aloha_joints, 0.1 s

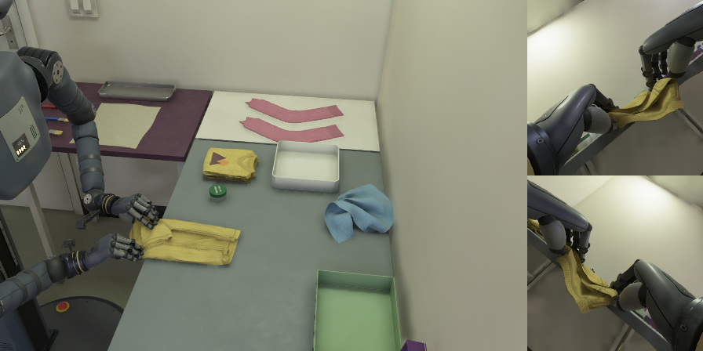R joints 0 28 -76 96 -107 -61 114, 352 2 9, 85 26 -46, 40 25 88, 1, tips 15 35 126, 21 51 126, 4 51 126, -13 47 122, -28 49 109. L joints -7 42 -66 101 -115 -59 129, 355 110 10, 85 -26 -45, -39 25 -89, 1, tips 15 -37 126, 22 -53 126, 4 -53 126, -12 -47 122, -27 -49 110. Torso joints 738. Base. Camera 804 -962 1042, -8 79 -60, 99 11 1
[-0.124, 0.738, -1.146, 1.758, -2.004, -1.036, 2.245, 0.01, 0.015, -0.037, 0.126, 0.022, -0.053, 0.126, 0.004, -0.053, 0.126, -0.012, -0.047, 0.122, -0.027, -0.049, 0.110, 0.000, 0.483, -1.328, 1.676, -1.876, -1.068, 1.987, 0.01, 0.015, 0.035, 0.126, 0.021, 0.051, 0.126, 0.004, 0.051, 0.126, -0.013, 0.047, 0.122, -0.028, 0.049, 0.109, 0.738, 0.000, 0.000, 0.000]

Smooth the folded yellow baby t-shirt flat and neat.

[-0.125, 0.738, -1.146, 1.759, -2.003, -1.036, 2.244, 0.00, 0.017, -0.058, 0.119, 0.021, -0.041, 0.122, 0.004, -0.047, 0.124, -0.012, -0.046, 0.122, -0.027, -0.049, 0.109, 0.000, 0.483, -1.328, 1.676, -1.876, -1.068, 1.987, 0.00, 0.016, 0.052, 0.121, 0.020, 0.045, 0.123, 0.004, 0.049, 0.124, -0.013, 0.048, 0.122, -0.028, 0.049, 0.109, 0.738, 0.000, 0.000, 0.000]
